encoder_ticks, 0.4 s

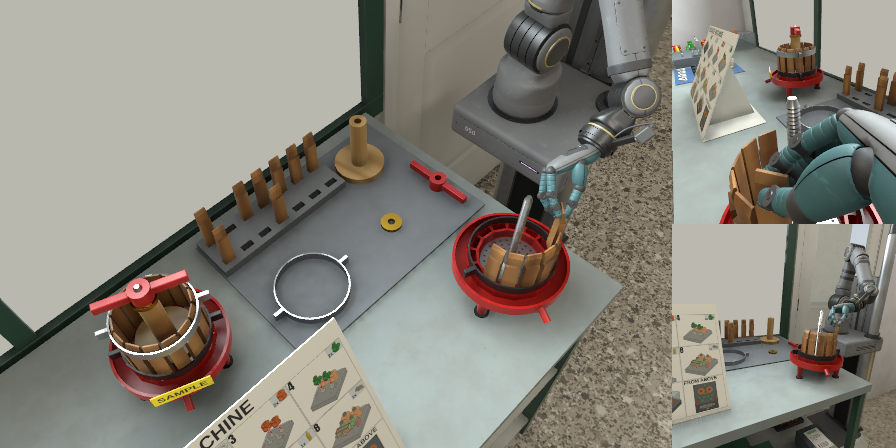R joints 8 -6 73 135 105 -50 4, 358 272 212, 58 49 -65, 67 -74 4, 1, tips 13 32 104, 20 46 105, 5 46 105. Torso joints 576. Base. Camera 1014 494 1024, -37 -46 -80, -73 69 -6
2144,1979,2874,3584,3239,1475,2092,1,13,32,104,20,46,105,5,46,105,576,0,0,2048

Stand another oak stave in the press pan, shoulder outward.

2177,2130,2949,3587,3124,1350,2165,0,14,43,100,19,40,103,4,40,103,576,0,0,2048
